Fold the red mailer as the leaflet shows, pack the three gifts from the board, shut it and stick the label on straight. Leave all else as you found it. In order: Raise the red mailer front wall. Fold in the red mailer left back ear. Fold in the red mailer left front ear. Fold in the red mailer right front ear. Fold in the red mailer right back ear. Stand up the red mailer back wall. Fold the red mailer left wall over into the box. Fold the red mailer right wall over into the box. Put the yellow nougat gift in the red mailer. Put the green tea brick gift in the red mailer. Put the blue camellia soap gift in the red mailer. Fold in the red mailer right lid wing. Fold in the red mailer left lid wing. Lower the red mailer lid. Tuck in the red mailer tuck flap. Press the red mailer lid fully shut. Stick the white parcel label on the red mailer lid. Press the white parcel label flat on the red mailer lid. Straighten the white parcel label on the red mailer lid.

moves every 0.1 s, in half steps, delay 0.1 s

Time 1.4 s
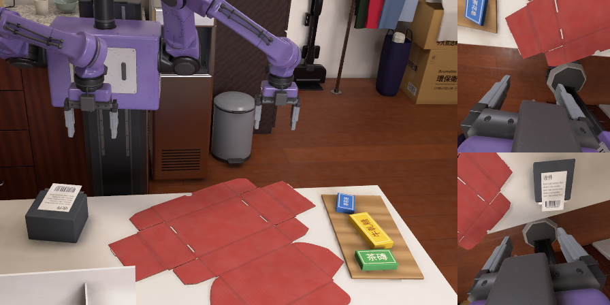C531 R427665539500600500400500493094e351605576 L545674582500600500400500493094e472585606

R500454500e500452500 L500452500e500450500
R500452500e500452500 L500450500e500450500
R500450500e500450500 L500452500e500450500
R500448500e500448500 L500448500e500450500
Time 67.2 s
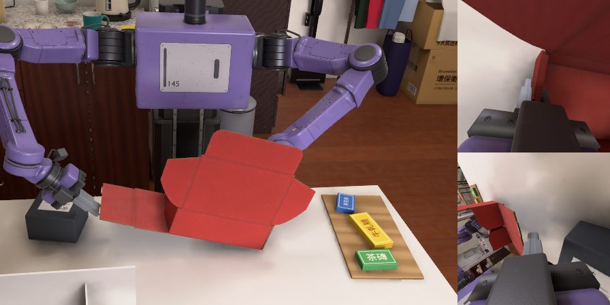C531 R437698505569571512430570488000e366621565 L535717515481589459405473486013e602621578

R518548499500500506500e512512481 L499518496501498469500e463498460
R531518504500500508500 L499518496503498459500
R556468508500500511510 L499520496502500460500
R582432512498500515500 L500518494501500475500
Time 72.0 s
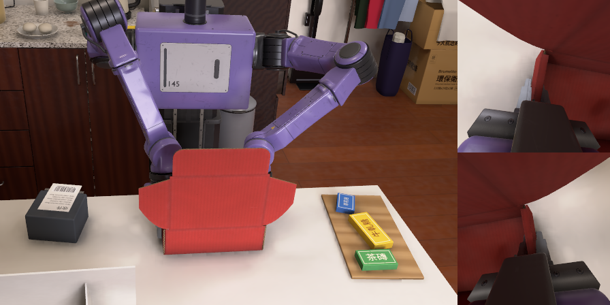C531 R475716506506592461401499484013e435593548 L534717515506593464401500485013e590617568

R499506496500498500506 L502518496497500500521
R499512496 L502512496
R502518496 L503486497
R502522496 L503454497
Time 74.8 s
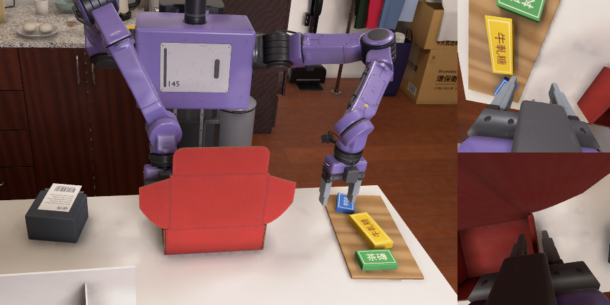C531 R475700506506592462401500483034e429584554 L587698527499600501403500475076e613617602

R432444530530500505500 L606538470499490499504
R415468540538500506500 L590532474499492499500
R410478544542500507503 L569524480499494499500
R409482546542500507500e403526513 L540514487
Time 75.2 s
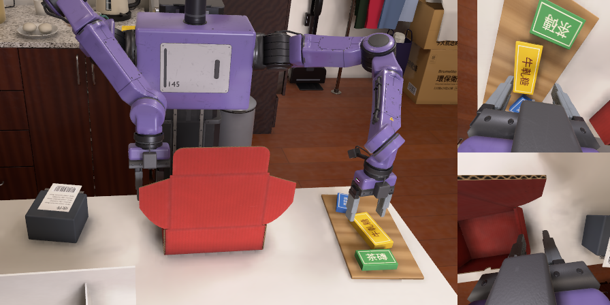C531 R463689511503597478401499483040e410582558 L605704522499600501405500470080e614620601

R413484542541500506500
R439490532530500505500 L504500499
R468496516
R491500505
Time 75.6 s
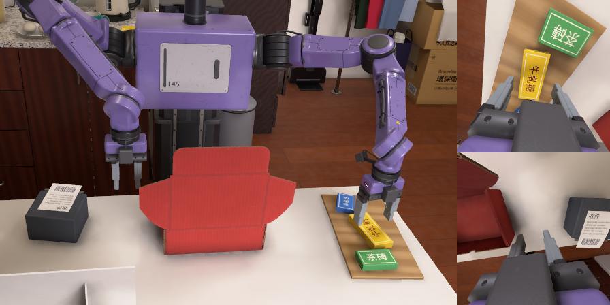C531 R450687517500600499401500483040e395586561 L608705521500600500405500469080e613621599

hold
hold
hold
hold
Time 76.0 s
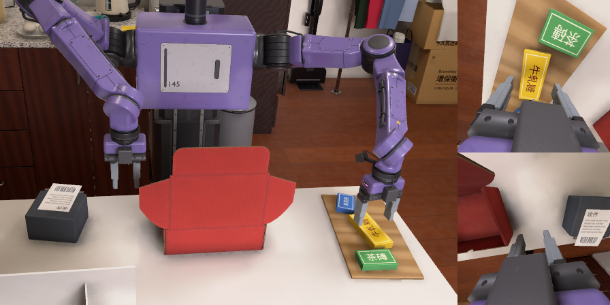C531 R450687517499600500401499483040e395586561 L609706521500600500405500469080e613621600

R499500501 L497500500
R497500503
L499500499
hold
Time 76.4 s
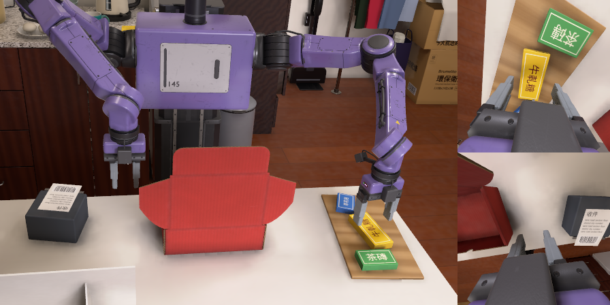C531 R450687518499600500401499483040e394586561 L608706521500600500405500469080e613621599

hold
hold
hold
L501536501
L500566503e497520481
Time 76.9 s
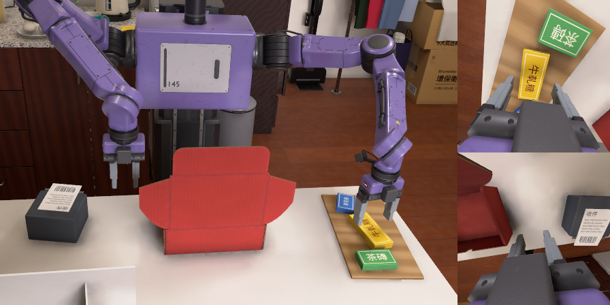C531 R449687518499600500401499483040e394586561 L608706521500600500405500469080e613620599

R500500500 L501576504e497528479
L501554501500498500500
L501526501
hold
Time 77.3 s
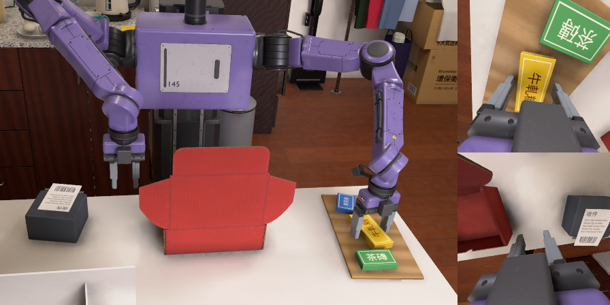C531 R450687518499600500401499483040e394586561 L609717521500600501405500468080e613624596

hold
L500500500500500500496
hold
L500500500500500500496
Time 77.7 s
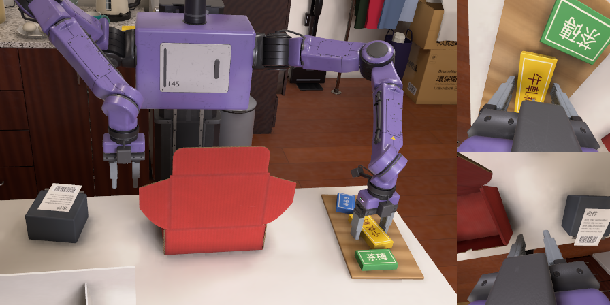C531 R449687518499600500401499483040e394586561 L609717522500600501405500468076e613624596

hold
L500500500500500500496
L500500500
L500500500500500500496
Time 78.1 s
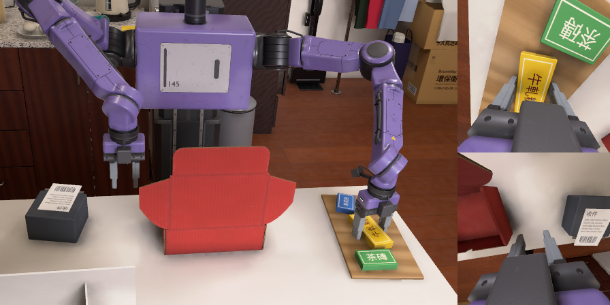C531 R449687518499600500401499483040e394586561 L609717522500600501405500468068e613624596

hold
L500500500500500500496
hold
L500500500500502500496
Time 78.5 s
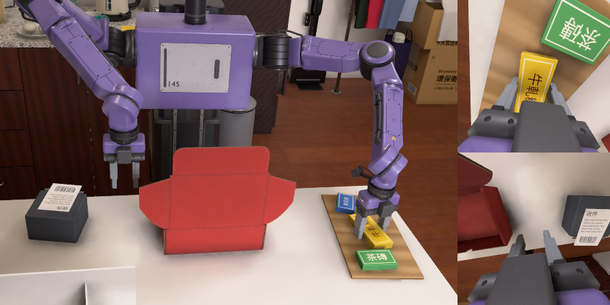C531 R450687518499600500401499483040e394586561 L609717522500600501405500468060e613624596

hold
L500500500500500500496
hold
hold
hold
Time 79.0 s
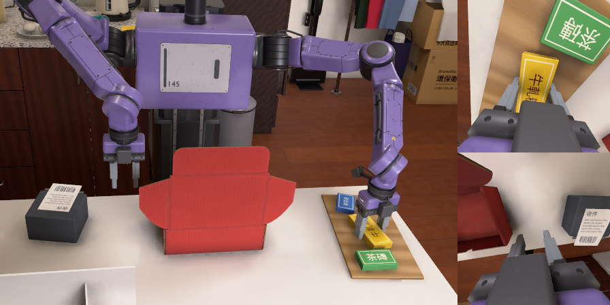C531 R449687518499600500401499483040e394586561 L609718522500600501405500468056e612624596

L500492500
L500456500
L499422499
L497426500
L499458501
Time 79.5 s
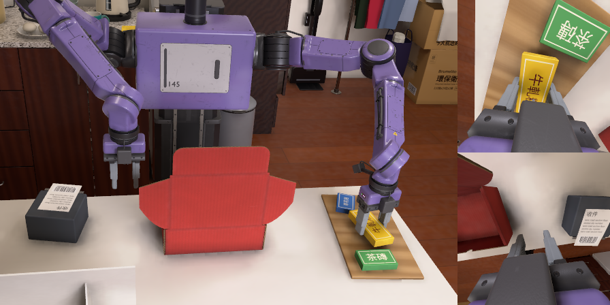C531 R450687517499600500401499483040e394586561 L609712521500600500405500468056e613622598

L499488501
L501498499
hold
hold
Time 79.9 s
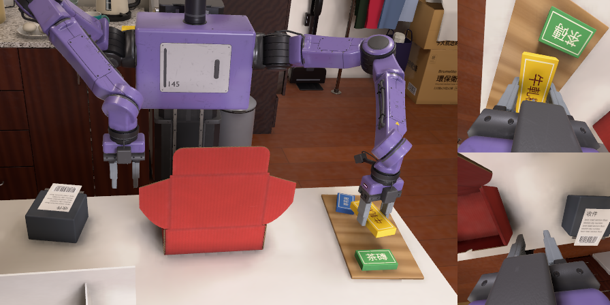C531 R450687518499600500401499483040e394586561 L608707522500600501405500468056e613621599

hold
L456488508500502500500
L412476516500504500500e501492507
L377468523500506500500
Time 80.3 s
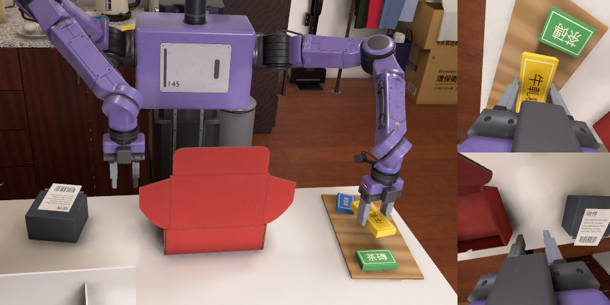C531 R450687518499600500401499483040e394586561 L607706522500600501405500468056e613621600

L369464526500506500500
L369466526500508500500
L370466524e485472478
L372468523501506501500
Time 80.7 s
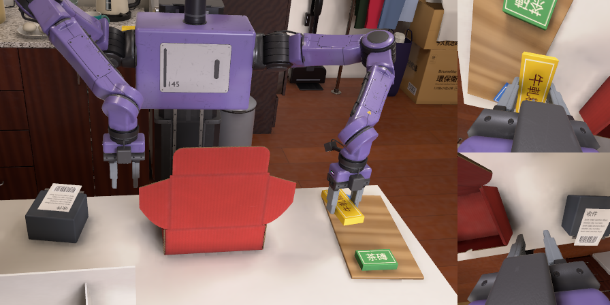C531 R449687518499600500401499483040e394586561 L585700526501600500404501472056e613617600

L369468520501506501500
L367476509501506501500
L366484496501506501500e446462427
L366492482e435472415
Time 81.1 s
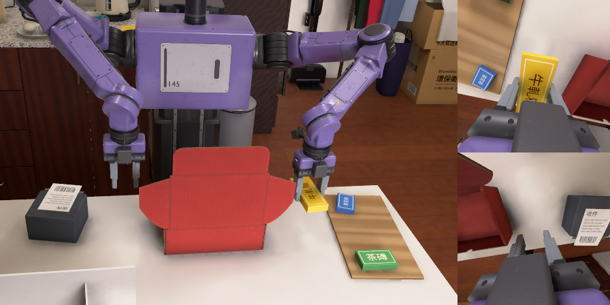C531 R450687518499600500401499483040e394586561 L563695529501600501403501475056e608610593

L368498475500506503500e426480413
L367500471e419482415
L367500471499506501500e411486419
L365498472e405492424
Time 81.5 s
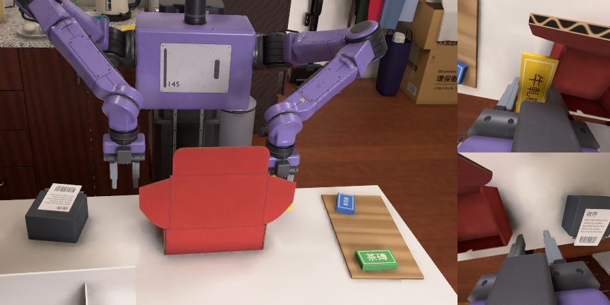C531 R450687518499600500401499483040e394586561 L543694526501600501402501478056e595606578

L367498471499504501500e400498429
L365498469499504501500e395502436
L368502469500506503500e395510442
L378520471e397524448
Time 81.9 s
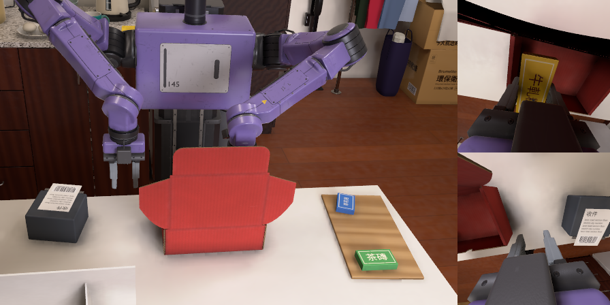C531 R449687518499600500401499483040e394586561 L516694520501600501402501481056e578605565

L395546475499504501500e406540454
L430582480e429556462
L467608484e456566470
L493610490e477566478
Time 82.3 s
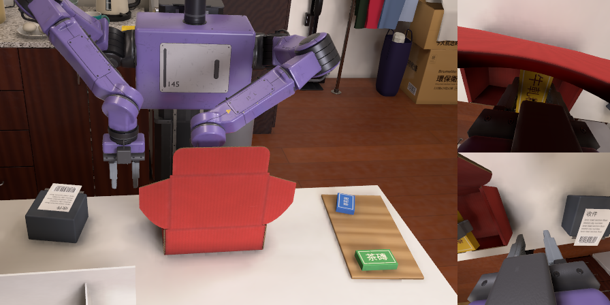C531 R449687518499600500401499483040e394586561 L497701516501600501401501483056e561610556

L502592493
L502556496
L500526497499500501510
hold
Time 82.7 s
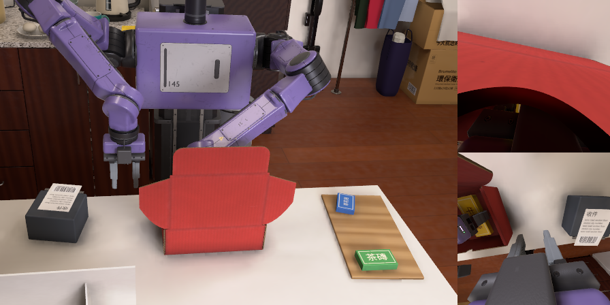C531 R450687518499600500401499483040e394586561 L497718514500600501401500483056e557620553

L501500499500500500500
hold
L500496500
L500474500
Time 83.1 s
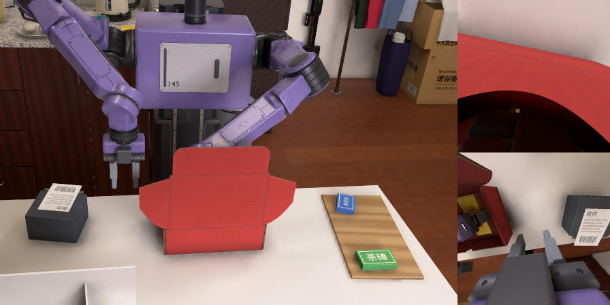C531 R449687518499600500401499483040e394586561 L496719514500600501401500483066e557621553

L500448500
L500428500
L501420501e518458513
L508406500500504500500e525454518
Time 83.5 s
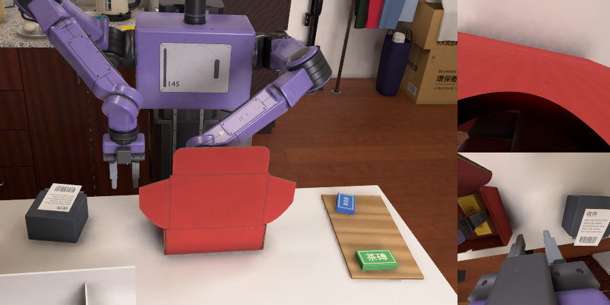C531 R449687518499600500401499483040e394586561 L496712514500600500401500483066e558616554

L521396502500510500503e537454523
L545414507500524500500
L569446513501536499503
L587478515503544500500
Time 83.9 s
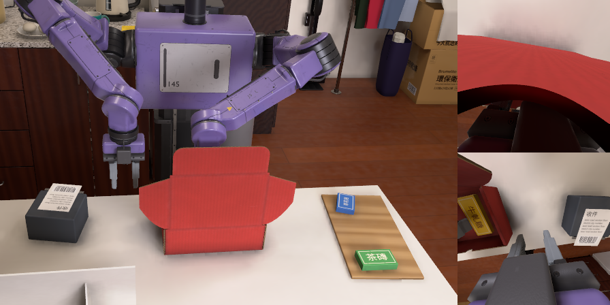C531 R449687518499600500401499483040e394586561 L500695514500600500401500489069e564608558

L591494514503546500500e582512530
L591500514500546500500
L590502515500546500503
L590502515500546500500
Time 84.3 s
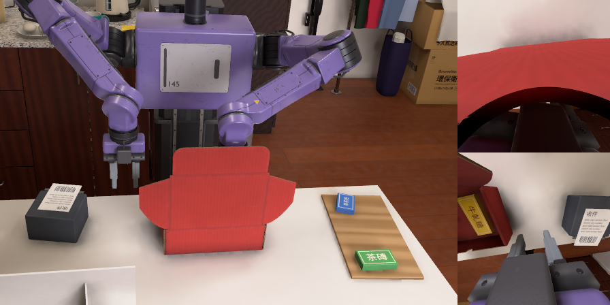C531 R450687518499600500401499483040e394586561 L515692517499600501401499516070e579608563

L590502515501546499500e569520542
L589502513501546499500e566522545
L589502513501546499503e563524548
L590500512500546500500e562524552
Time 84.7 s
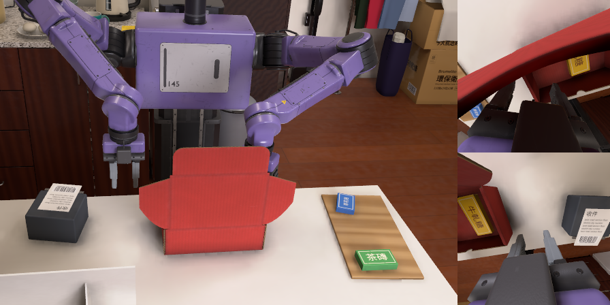C531 R449687518499600500401499483040e394586561 L531692520500600501410499544073e592611571

L590500515500546500500e559526555
L590500515500546500500e556528557
L590502515500546500504
L593504509500546500500
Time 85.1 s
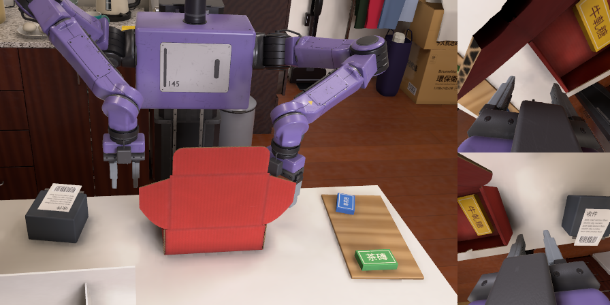C531 R449687518499600500401499483040e394586561 L547692522499600501426499567076e602616581

L596506501500544497500
L603512482500542497500
L609518462501540499500
L610526442500536500500e504530499
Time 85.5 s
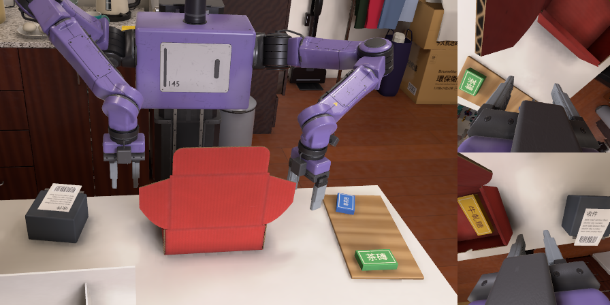C531 R450687518499600500401499483040e394586561 L564693522500600501447500585080e609620590

L606530429500532500500
L604534424499528499500
L601532421499528499500
L601532421499528499500
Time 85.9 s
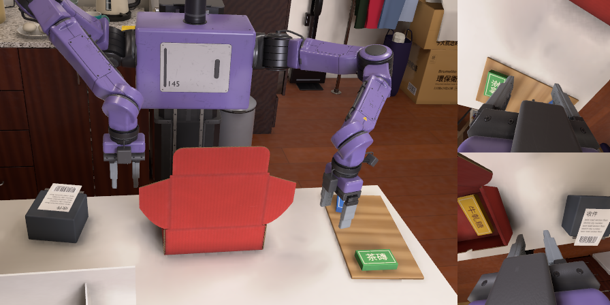C531 R450687518499600500401499483040e394586561 L583698511499600501466498594080e609625588

L597530422497526500500
L586528431497522500500
L569522445497518500500
L541514465
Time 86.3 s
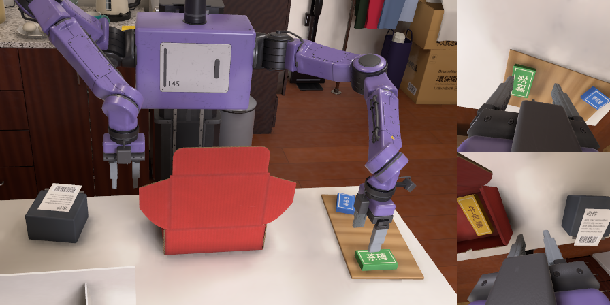C531 R449687518499600500401499483040e394586561 L600704498499600501481498598080e603629579

hold
L502500493499502499500
L499498499
hold
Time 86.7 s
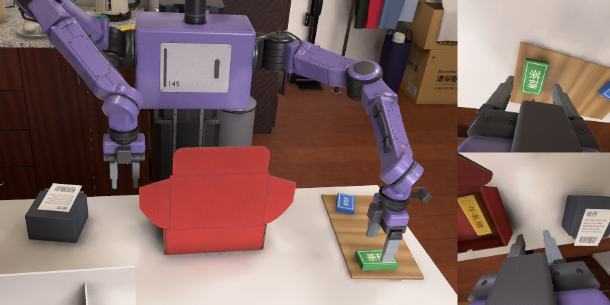C531 R449687518499600500401499483040e394586561 L606706494499600501486499599080e600631575

L500506500
L500536500
L499566501500502500500e492534494
L499570501
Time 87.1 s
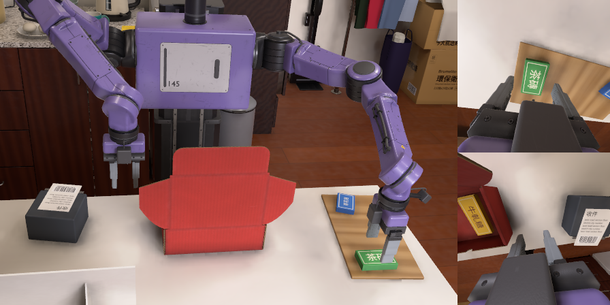C531 R449687518499600500401499483040e394586561 L606706494500600501486499599080e599632575

L499552501
L500526500
hold
hold
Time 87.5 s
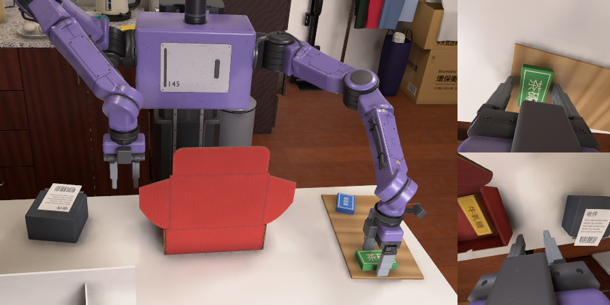C531 R450687518499600500401499483040e394586561 L606718494500600501487499599080e598637573

L500500500500502500496
hold
L500500500500502500496
L500500500500500500500
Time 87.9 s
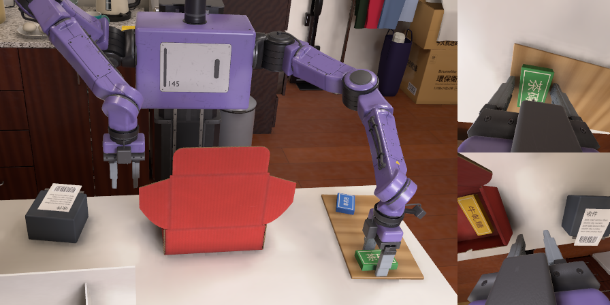C531 R449687518499600500401499483040e394586561 L606718494500600501488499599076e598637573

L500500500500500500496
hold
L500500500500500500496
hold
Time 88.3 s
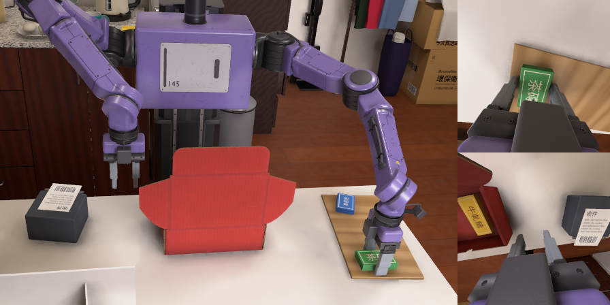C531 R449687518499600500401499483040e394586561 L606718494500600501488499599068e598637573

L500500500500500500496
hold
L500500500500500500496
hold
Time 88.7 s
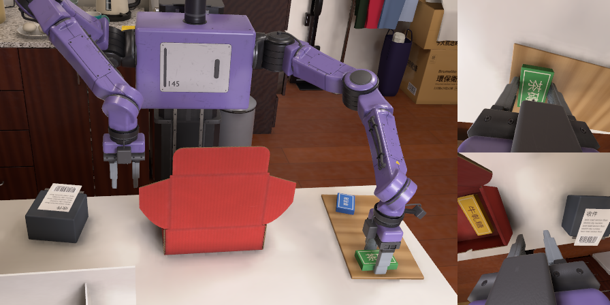C531 R449687518499600500401499483040e394586561 L606718494500600501488499599060e598637573

L500500500500500500496
hold
L500500500500500500496
hold
L500494500
L500458500
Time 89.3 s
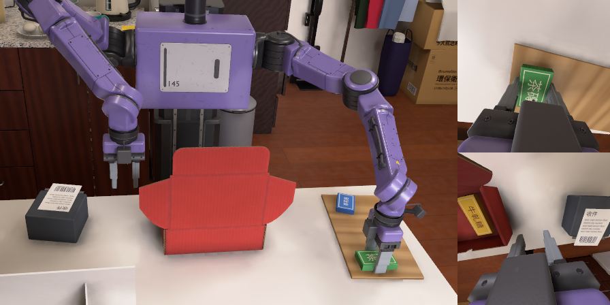C531 R449687518499600500401499483040e394586561 L606718494500600501488499599054e598637573

L500422500
L500426500
L499458501
L499490501
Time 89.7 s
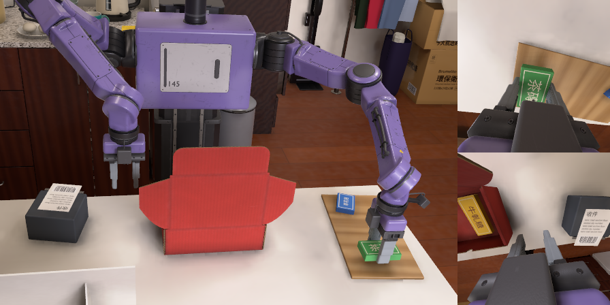C531 R450687518499600500401499483040e394586561 L606708494500600500488500599054e600632575

hold
hold
hold
hold
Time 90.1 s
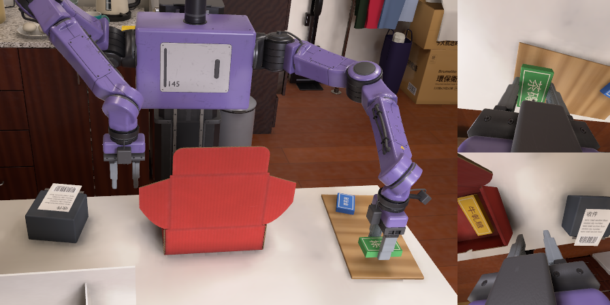C531 R450687518499600500401499483040e394586561 L606707494500600501488499599054e600632575

L477492519500484500500
L455486539500468500500e531482537
L436482554500458500500e538478547
L432480560500456500500
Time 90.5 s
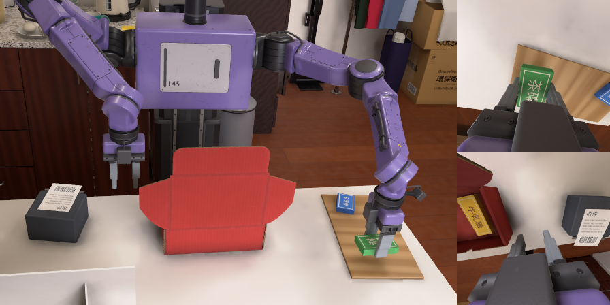C531 R450687517499600500401499483040e394586561 L602706496500600500480500598054e602630578

L431480558501456501500
L431480558501454501500
L433482557503454500500
L433480557503454500500
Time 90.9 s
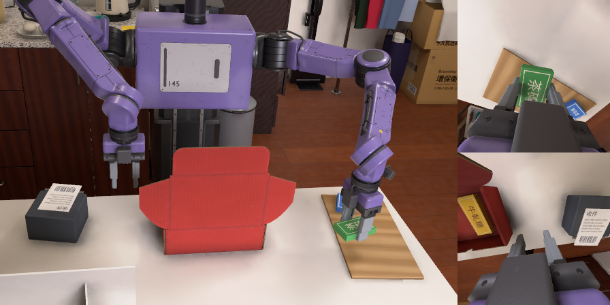C531 R449687518499600500401499483040e394586561 L590702506500600500455500589054e608626586

L431480558501454501500
L431480558500454500500e513486529
L431480558500456500500e509490522
L433482557503456500500e508488520
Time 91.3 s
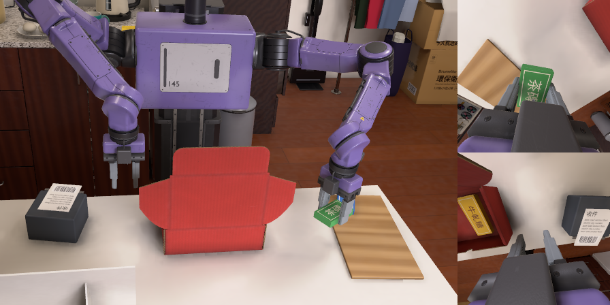C531 R449687518499600500401499483040e394586561 L578699516500600500432500573054e610622591

L433480557501456501500e504488513
L429482552501454501500
L422484539500454500500
L411488525501454499500
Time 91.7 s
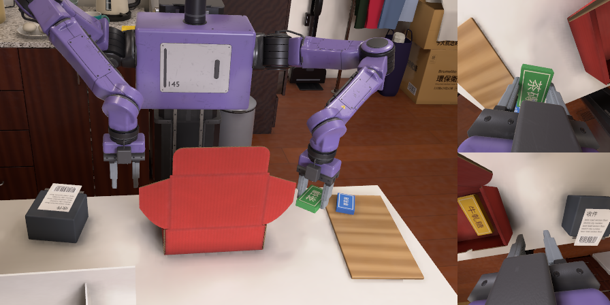C531 R450687518499600500401499483040e394586561 L566696526500600500415500552054e611620594

L398492502501456499500
L385496484501456501500e445472423
L378500471500456500500e431474414
L377500470499454501500e421476415
